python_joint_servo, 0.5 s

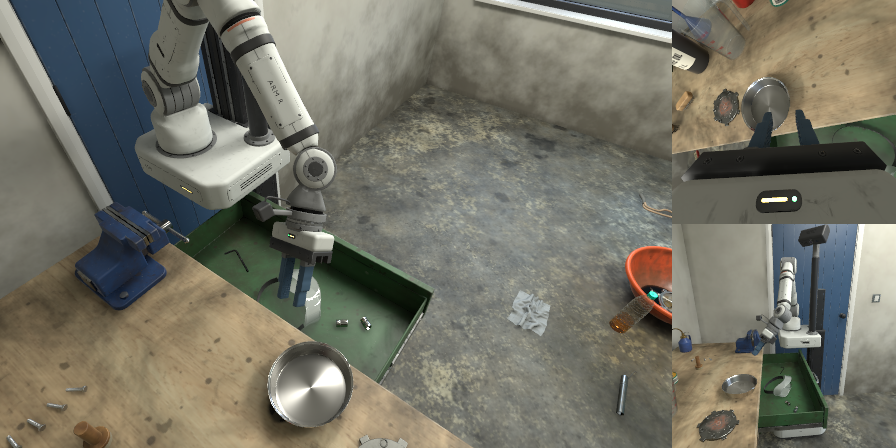R joints -78 36 100 -62 38 -41, 313 588 296, 60 23 -76, -10 -93 -35, 32. Torso joints 580. Camera 592 849 868, -59 -37 -72, -57 82 4
arm.servo_j([-1.354, 0.626, 1.741, -1.088, 0.658, -0.712])
arm.gripper.move(0.032)
torso.move(0.580)

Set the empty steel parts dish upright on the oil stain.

arm.servo_j([-1.363, 0.602, 1.739, -1.054, 0.678, -0.746])
